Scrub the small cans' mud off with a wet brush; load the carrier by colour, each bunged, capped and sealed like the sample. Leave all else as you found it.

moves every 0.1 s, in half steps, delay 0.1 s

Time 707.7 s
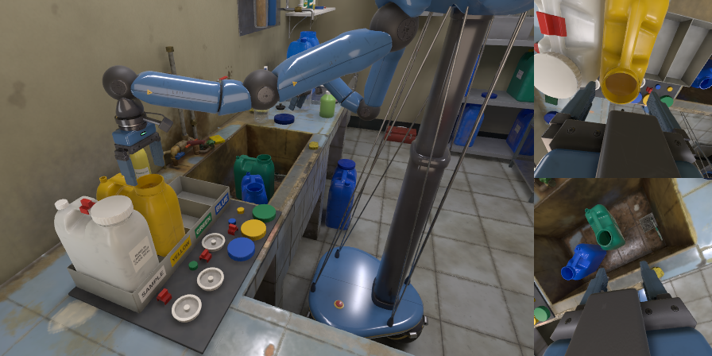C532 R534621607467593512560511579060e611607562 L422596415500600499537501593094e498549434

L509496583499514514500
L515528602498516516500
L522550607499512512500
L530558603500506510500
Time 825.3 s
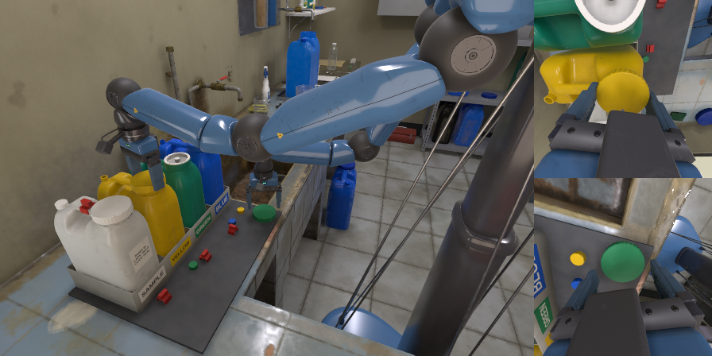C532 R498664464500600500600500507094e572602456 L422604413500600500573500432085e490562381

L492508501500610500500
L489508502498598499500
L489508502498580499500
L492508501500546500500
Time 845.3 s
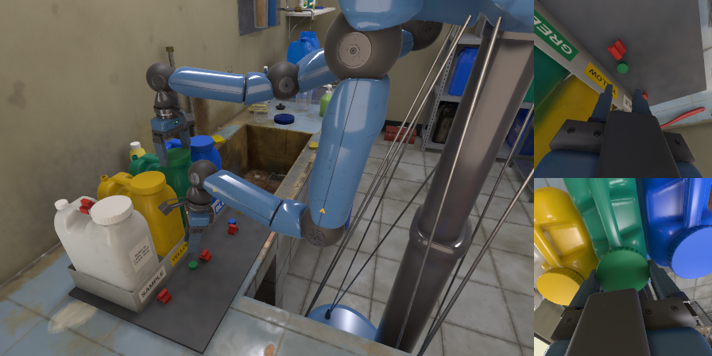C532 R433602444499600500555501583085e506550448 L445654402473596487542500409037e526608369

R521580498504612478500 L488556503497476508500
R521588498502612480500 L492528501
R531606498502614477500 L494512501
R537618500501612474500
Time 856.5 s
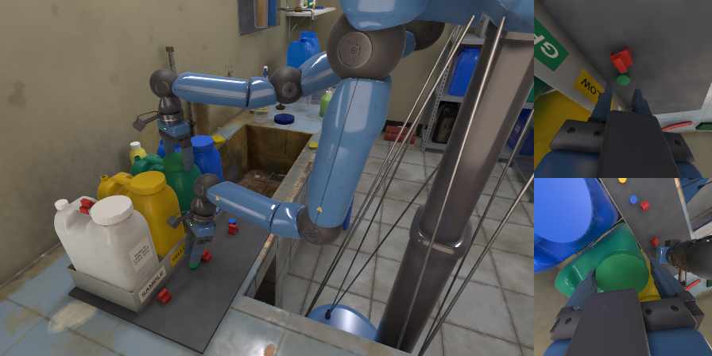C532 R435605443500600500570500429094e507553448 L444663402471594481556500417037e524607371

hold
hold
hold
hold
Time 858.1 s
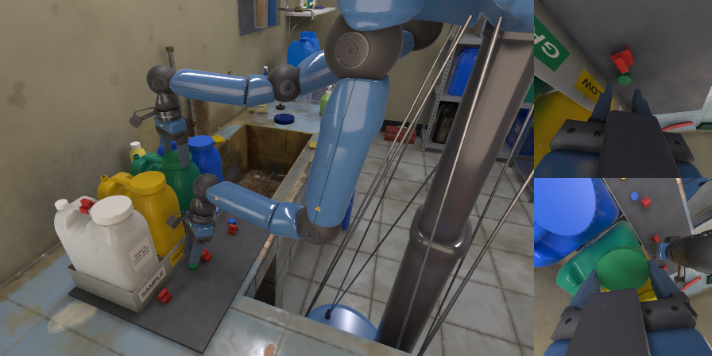C532 R434603442499600499570500429085e507551447 L444663402471594481556500417037e524607371

R519568501502524480500
R517566500502522480500
hold
hold
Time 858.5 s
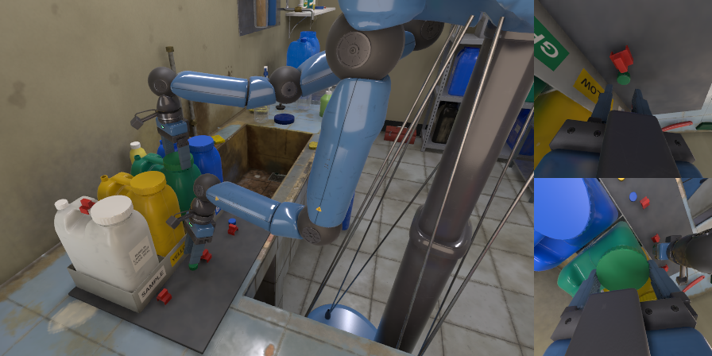C532 R435604442499600501568501426085e507552447 L444663402471594481556500417037e524607371

hold
R510558503500518480510
hold
hold
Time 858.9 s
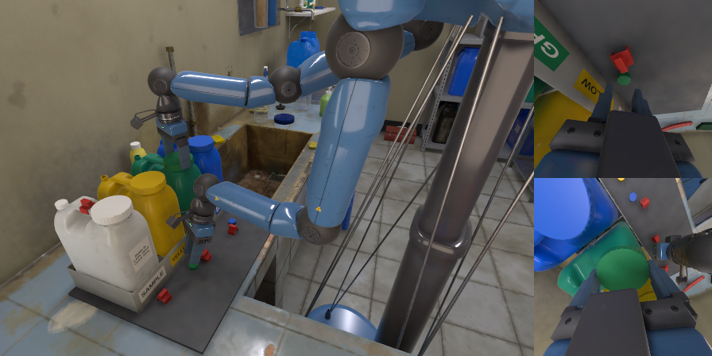C532 R435604442499600501568501426085e507552447 L444663402471594481556500417037e524607371

hold
hold
hold
hold
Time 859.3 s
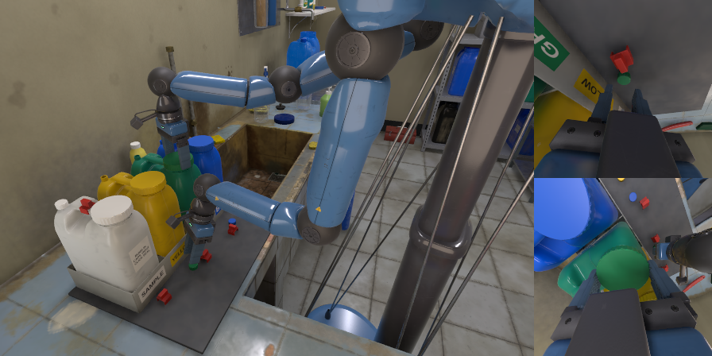C532 R435605442499600501566501425092e507552447 L444663402471594481556500417037e524607371

R512558501501512481500
hold
hold
R512556501
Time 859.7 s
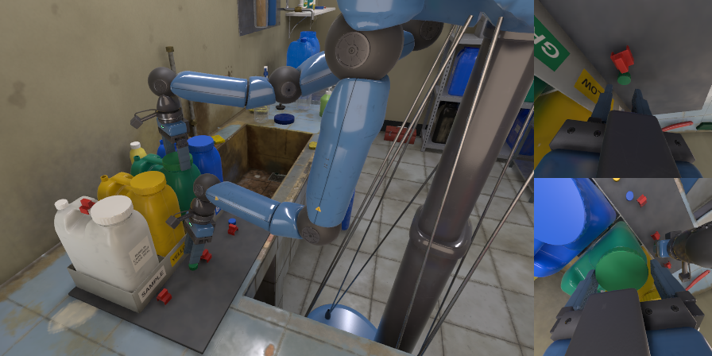C532 R435605442499600500562500421094e507552447 L444663402471594481556500417037e524607371

hold
hold
R510546503 L496518502500498500500
R508530503502500484500 L497530500
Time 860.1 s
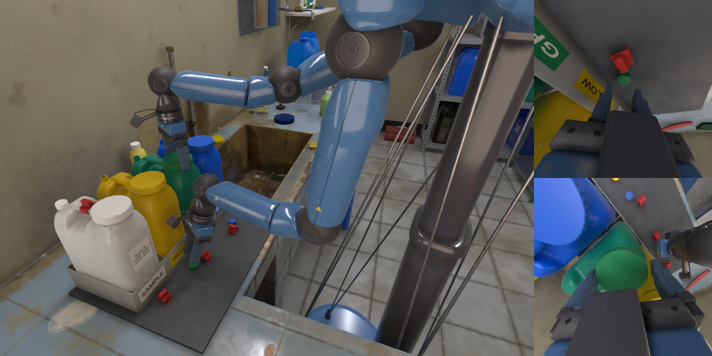C532 R435604442499600500561500421094e507552447 L444663402471594481556500417037e524607371

R496506509500498490500 L497538500
R485484521497496498500 L497542500500500497500
R472470546492492511500 L496532502
R467470573489488522500 L494520501500500500463
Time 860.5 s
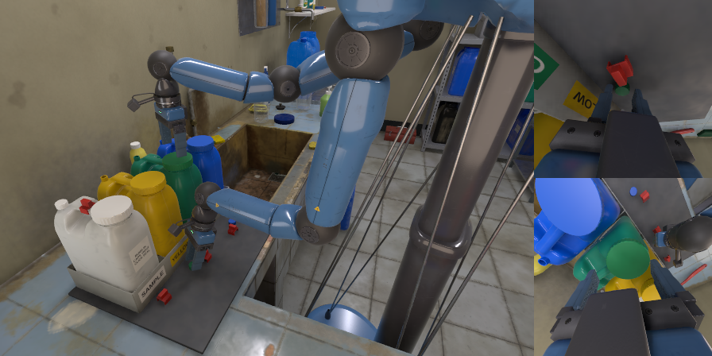C532 R432593445492600497563503423094e507552449 L444671402472594480556499417037e524607371

R473472596489484526500 L496512502
R481472609490480527500
R490474613492480529500
R492474610493480530500
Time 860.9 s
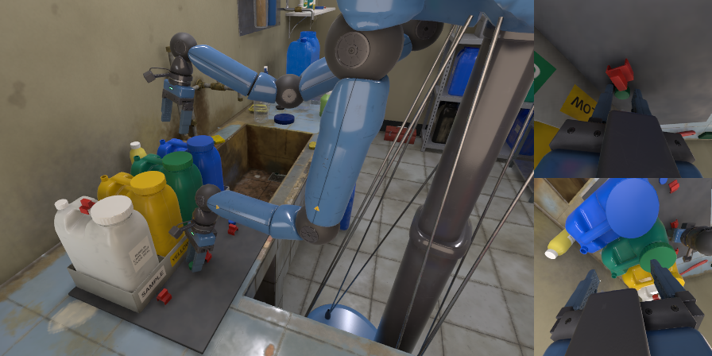C532 R429585467472595487571512431094e511560462 L444672402472594480556500417028e523607371

R495474607496482529500 L496506499
R495476600497486528500
R492484576498490520500
R491490550498494513500 L494504501
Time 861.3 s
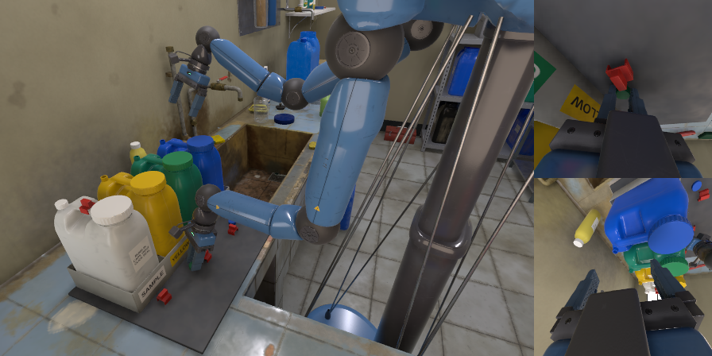C532 R430579490455587480576526440094e517566476 L444672402472594481556500417025e523607371

R490498525 L494496501
R491502506502500501500 L496484499501498498500
L497460500504494501500
L499436504508484506500
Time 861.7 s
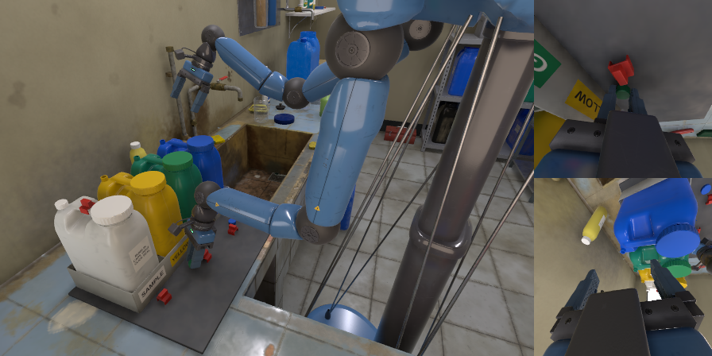C532 R430578494451585479576529442094e518567480 L444668402472594481557500418025e524607371

R492504501 L503418510519466511500
L507414515529448514500
L503420517535434513500
L500428517539426511500
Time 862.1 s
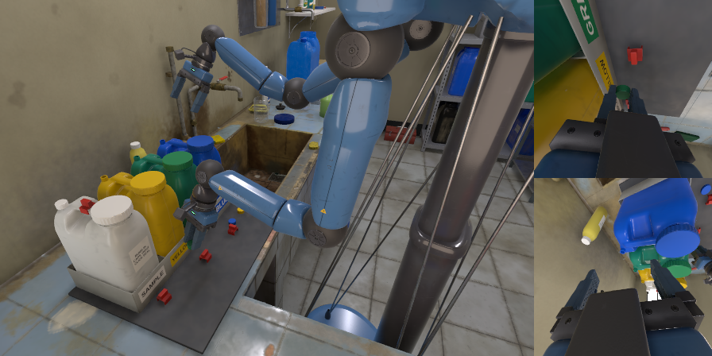C532 R430578494451585479576529442094e518567480 L446649405468594488578519441025e527608369

L497436518541422508500
L496442519543422506500
L493444520541422505500
L493446520540422502500
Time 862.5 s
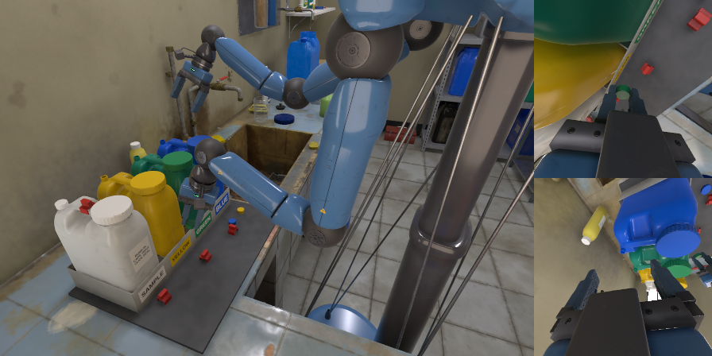C532 R430578494451585479576529441094e518567480 L447634409466594499594535503025e527608369

L492448521542422500500
L490448520543422499500
L489448519544422497500
L486450519545422496500
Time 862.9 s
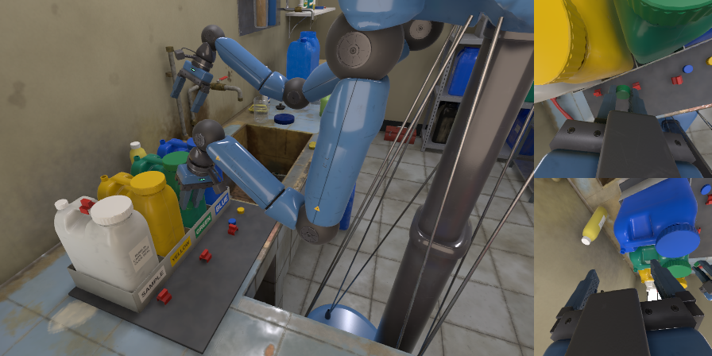C532 R430578494451585479576529441094e518567480 L446621413463593508573523564025e523607371

L484452523545422493500
L481452523546424491500
L476452522546424491500
L474454523545424488500
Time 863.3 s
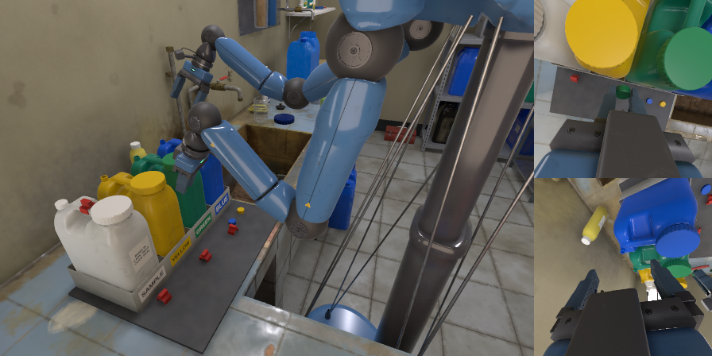C532 R430578494451585479576529441094e518567480 L443609418460590518524491597025e517606374

L469458527547426487500
L463460528546426484500
L456466530544426483500
L449470533544426480500
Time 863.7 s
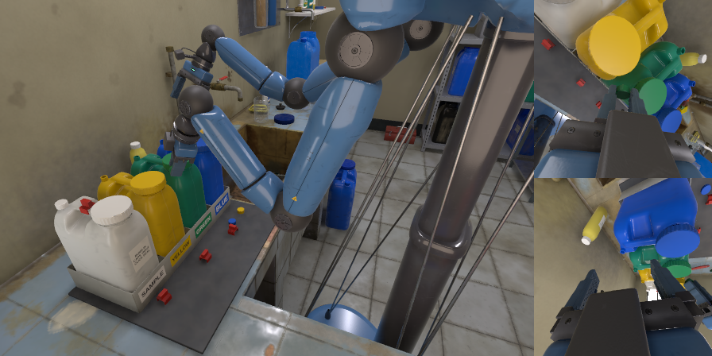C532 R430578494451585479576529441094e518567480 L437598423457587526467459585025e509604378

L440480538543426474500
L435488542539426469500
L429498547535426466500
L427508551532428462500
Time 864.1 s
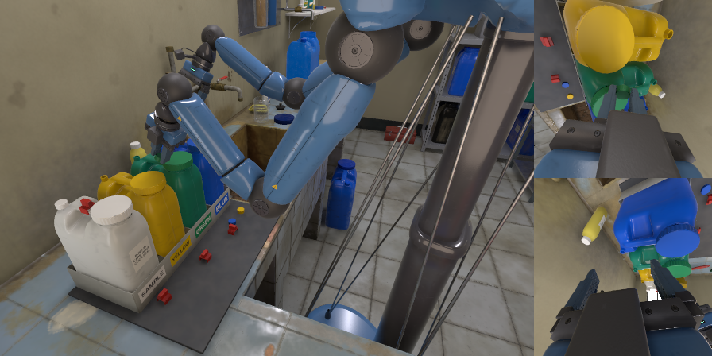C532 R430578494451585479576529441094e518567480 L425594432460587529421451537025e497599384

L424514554529428459500
L423520556526426457500
L423522556522428456500
L428524552516434460500
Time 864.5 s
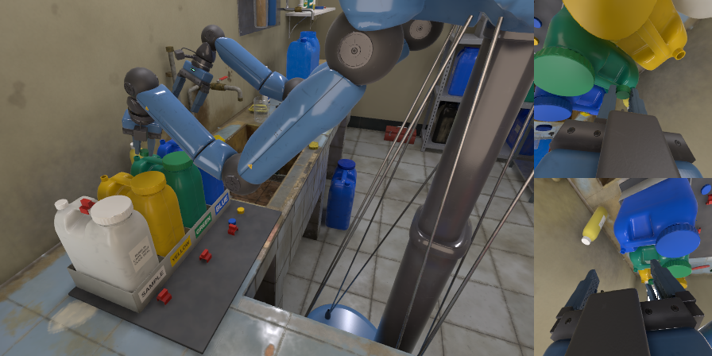C532 R430578494451585479576529441094e518567480 L409596443473592529405479478025e481589391

L445520539511450471500
L464514526507468483500
L481510513503484492500
L489506505
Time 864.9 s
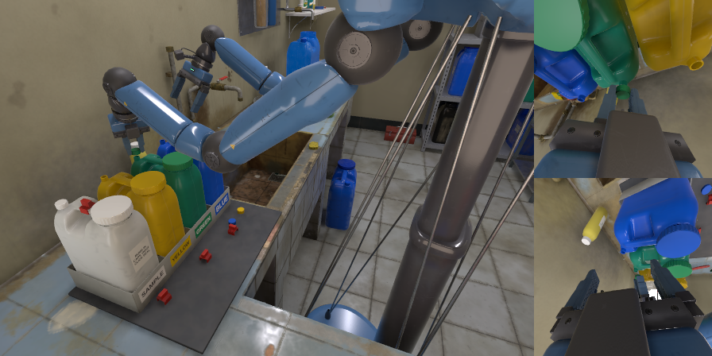C532 R430578494451585479576529441094e518567480 L400599451482594529415500447025e470578397

hold
hold
hold
hold
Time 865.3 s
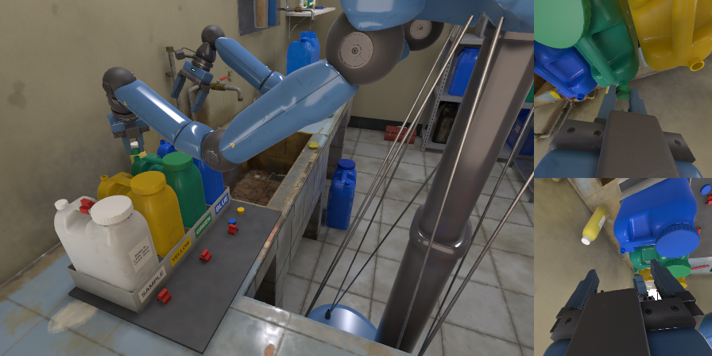C532 R430578494451585479576529441094e518567480 L400599451482594528416500446025e470577397

R489506505 L492506501
R489506505 L490506503
R489504505
hold
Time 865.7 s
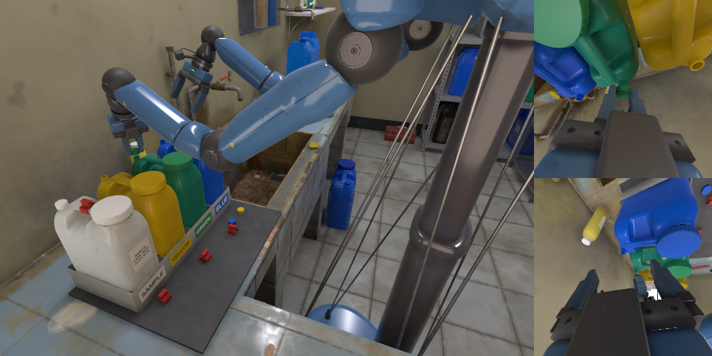C532 R430578494451585479576529442094e518567480 L399599451482594528416500446025e470577397

hold
L492508504
L490512507
L487518511
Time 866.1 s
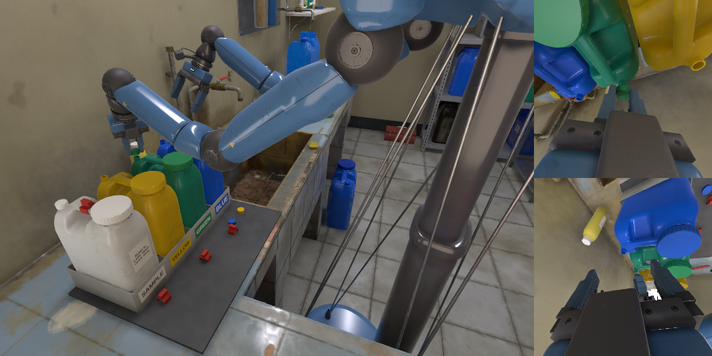C532 R430578494451585479576529441094e518567480 L399600451482594528416500446025e470577397

L485522514503502500500
L487524511
L490522507500500500500
L492518504
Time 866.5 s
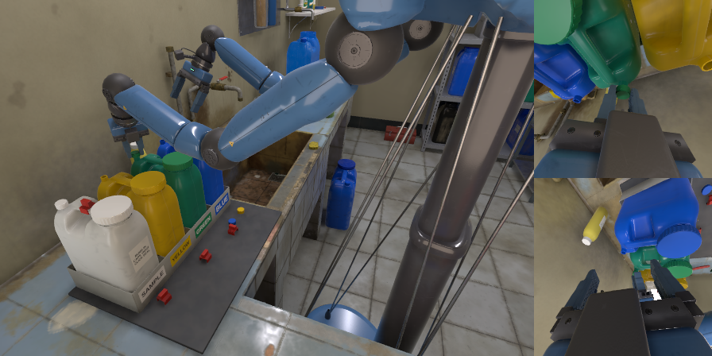C532 R430578495451585479576529441094e518567480 L398603453482594530415501447025e469576398

L492512504500500500514
L493510503
hold
hold
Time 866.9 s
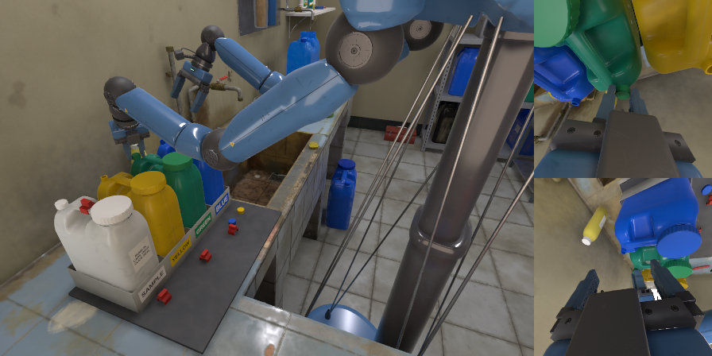C532 R430578494451585479576529441094e518567480 L398605454482594529415500447035e470577398

hold
hold
hold
hold
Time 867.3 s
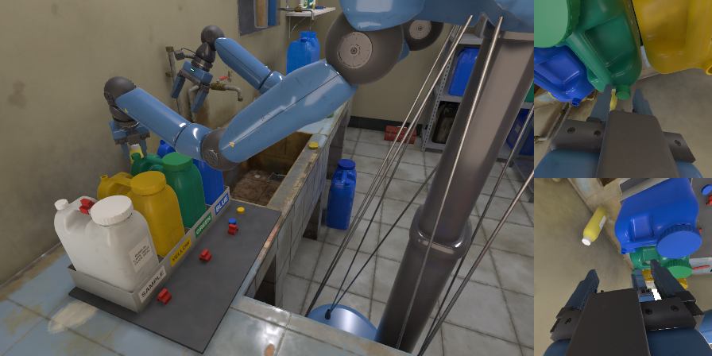C532 R430578494451585479576529441094e518567480 L398605454482594530415500447039e470577398

L493504503
hold
L493504503
hold
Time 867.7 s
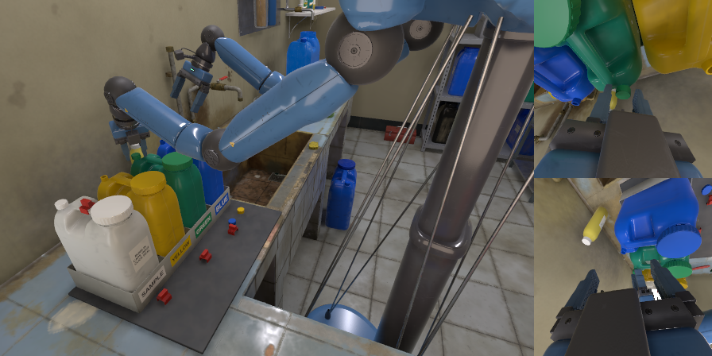C532 R430578494451585479576529441094e518567480 L398605454482594530415500447039e470577398

hold
L492506501490500493500
L492506501479500488500
L489506505471502482500
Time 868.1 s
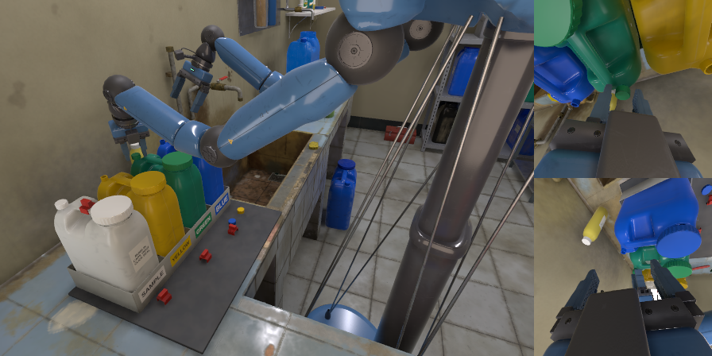C532 R430578494451585479576529441094e518567480 L398605453485596525416501446039e469575399

L488506506465502477500
L485504507468500482500
L488504506481498489500
L489506505490492493500
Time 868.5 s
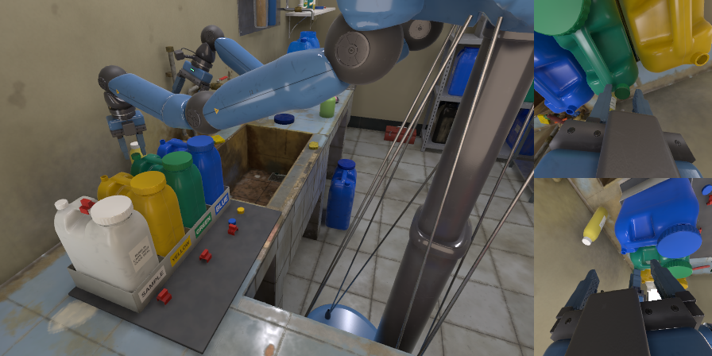C532 R430578495451585479576529441094e518567480 L397605454498600503415500447039e461558407

L489506502497482498500
L489506502500478500500
L488508503500480500500
L486508505500488500500
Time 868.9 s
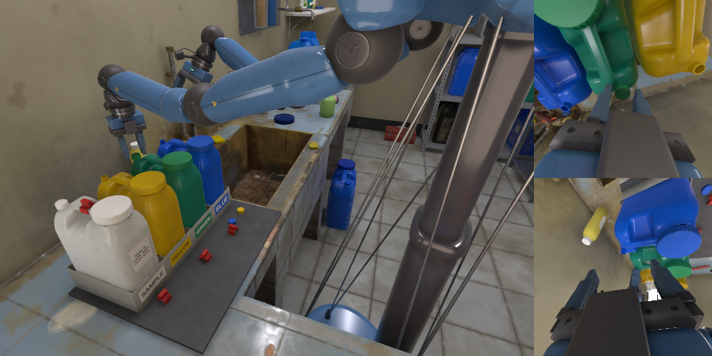C532 R430578494451585479576529442094e518567480 L398605453500600501423500436039e459554409

L487506508500496500461
L488506506
hold
hold
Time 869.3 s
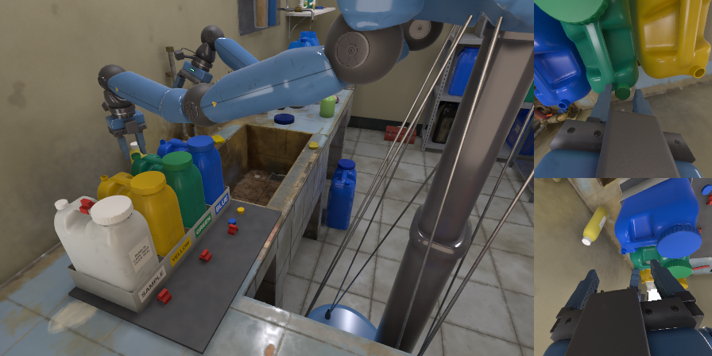C532 R430578495451585479576529441094e518567480 L398605454499600501426500433039e459554409

hold
hold
L488506506498506499500
R492504501 L488506506498532499500
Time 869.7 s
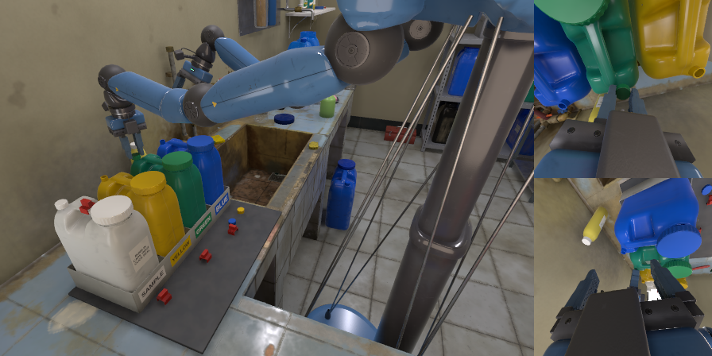C532 R430578494451585479576529441094e518567480 L398605454499600500425500434026e459554409

L488508506501564498500
L488508503501590498500
L486508505500606500500
L486508505500612500500
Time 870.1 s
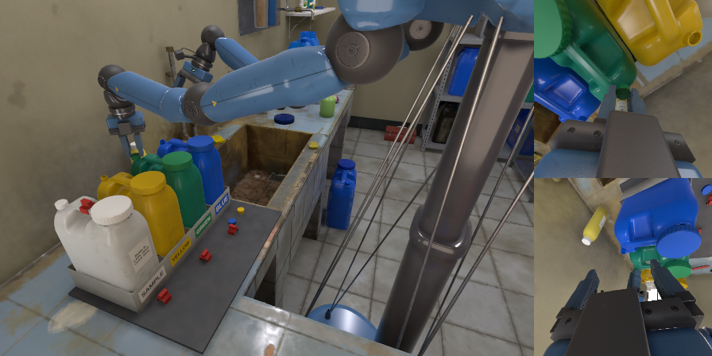C532 R430578494451585479576529441094e518567480 L398605454500600500402500481026e459554409

L486508505500612500500
L486508505500612500500
L486508505500614500500
L486508505500614500500
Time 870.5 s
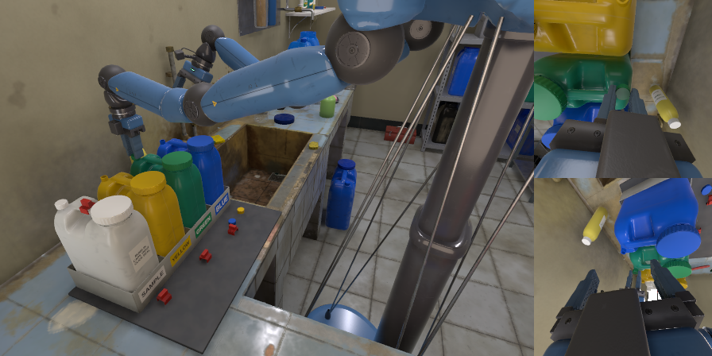C532 R430578494451585479576529441094e518567480 L398605454500600500421500561026e459554409

L486508505500612500500
L485508507500612500500
L485508507500612500500
L485508507500612500500
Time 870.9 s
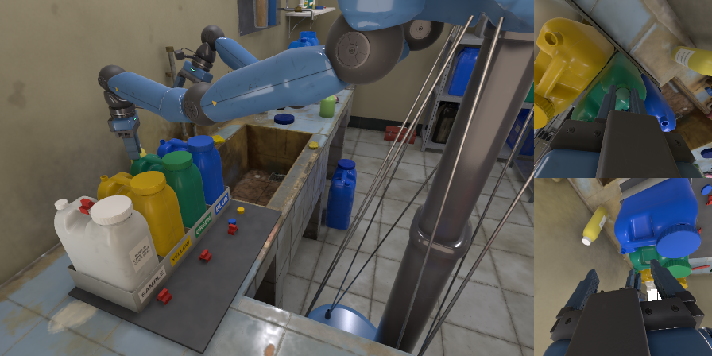C532 R430578494451585479576529441094e518567480 L398605453500600500495500600026e459554409

L486508505500612500500
L485508507500614500500
L485508507500614500500
L487508508500612500500
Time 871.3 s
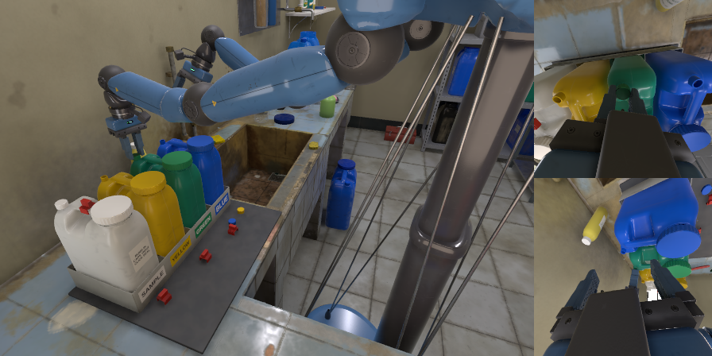C532 R430578494451585479576529442094e518567480 L398605453500600500572500569026e459554409

L487508508500612500500
L487508508500612500500
L487508508501614498500
L486508505501614498500
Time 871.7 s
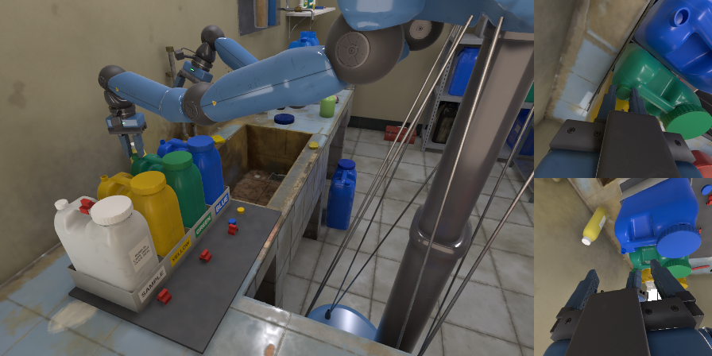C532 R430578494451585479576529441094e518567480 L398605454500600500600500492026e459554409

L486508505500612500500
L488508506500612500500
L488508506500612500500
L488508506500612500500
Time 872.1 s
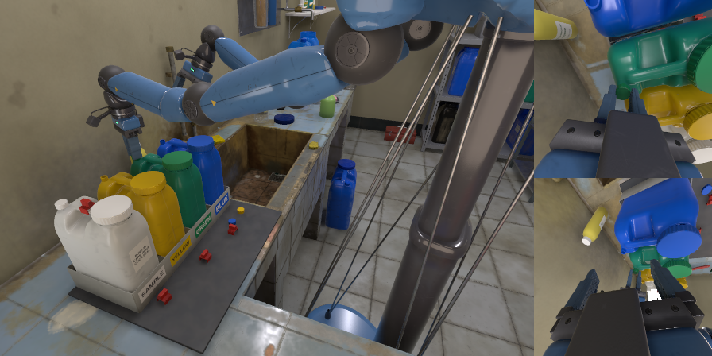C532 R430578494451585479576529441094e518567480 L397605454500600500559500419026e459554409

L488508506500610500500
L489508505500600500500
L489508505501580498500
L488508506501546498500
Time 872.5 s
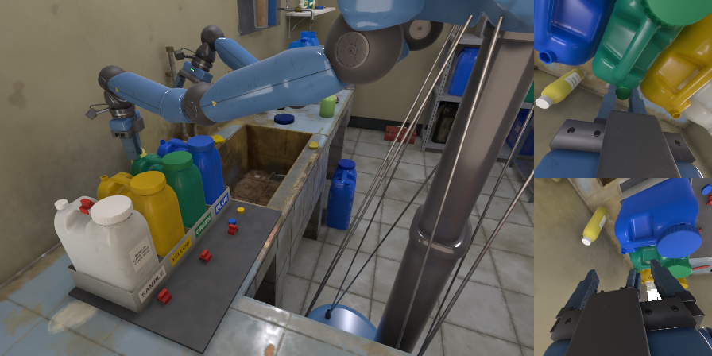C532 R430578494451585479576529441094e518567480 L397605454500600500485500401026e459554409

L488506506500516500500
hold
hold
hold
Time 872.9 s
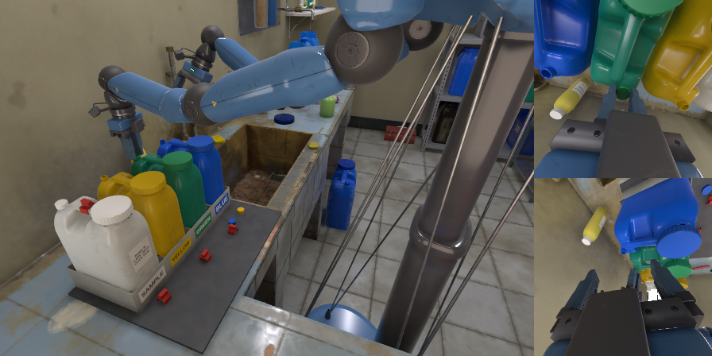C532 R430578494451585479576529441094e518567480 L398605454500600500472500404026e459554409

hold
L489506505
L492506504
hold
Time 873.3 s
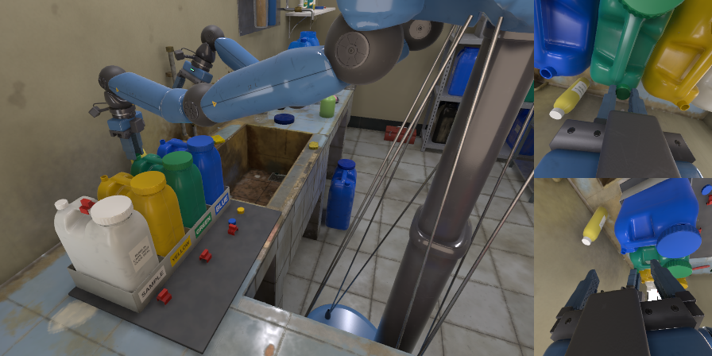C532 R430578494451585479576529441094e518567480 L398605454499600500472500404026e459554409

hold
hold
L488506506501500498513
hold
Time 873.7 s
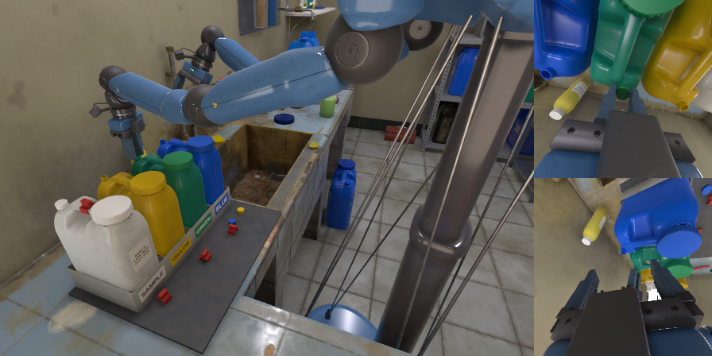C532 R430578494451585479576529441094e518567480 L398605453499600500472500404026e460555409

hold
hold
hold
hold
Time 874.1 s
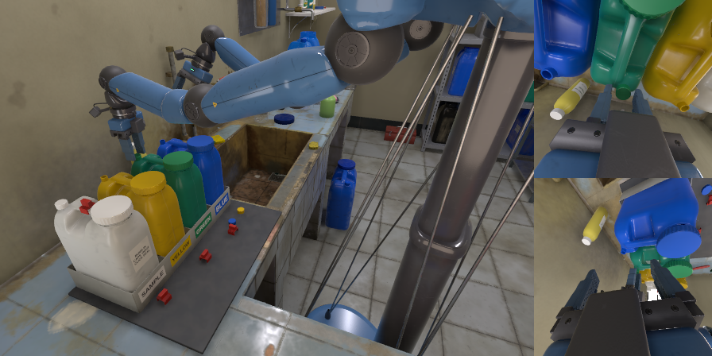C532 R430578494451585479576529441094e518567480 L398605454500600500473500404039e460555409

hold
hold
L488506503500466500500
L488506503500430500500
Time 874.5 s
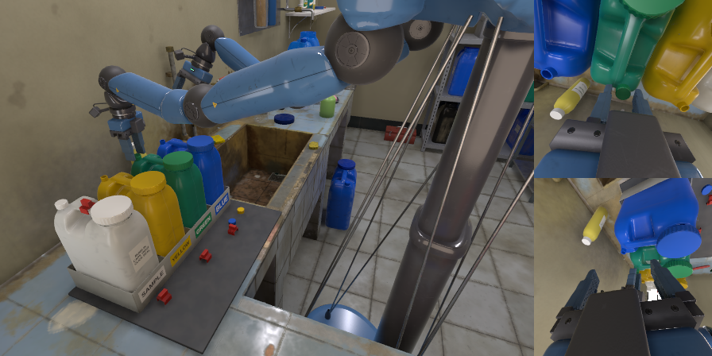C532 R430578494451585479576529441094e518567480 L398605453500600501476500403039e460555409

L488506503498406499500
L488506503498392499500
L488506506500386500500
L488506506500386500500
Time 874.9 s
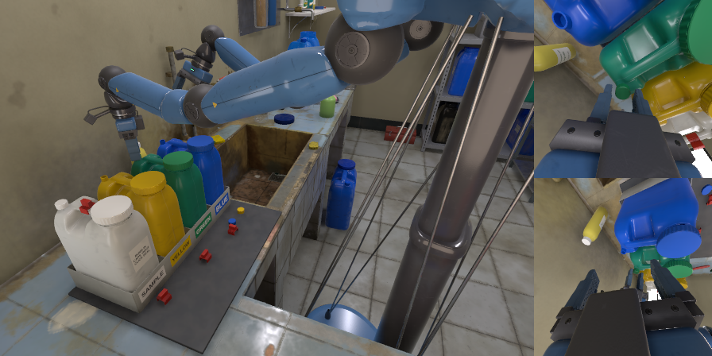C532 R430578494451585479576529441094e518567480 L398605453500600500548500412039e460555409

L488506506500386497500
L489506505500384497500
L488506503500384500500
L486506505500386500500
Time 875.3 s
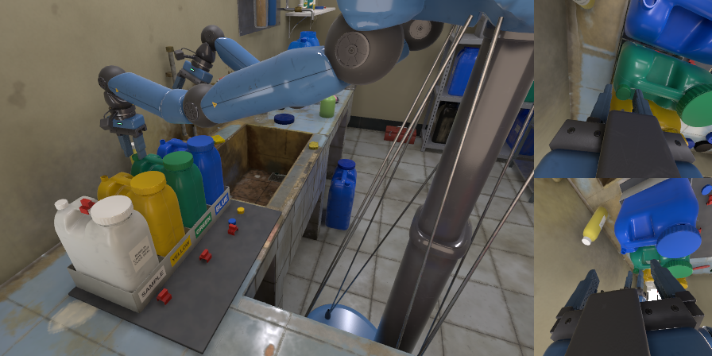C532 R430578494451585479576529441094e518567480 L398605453500600500598500481039e460555409

L488506506498384499500
L488506506498384499500
L488506506500386500500
L488506503500386500500
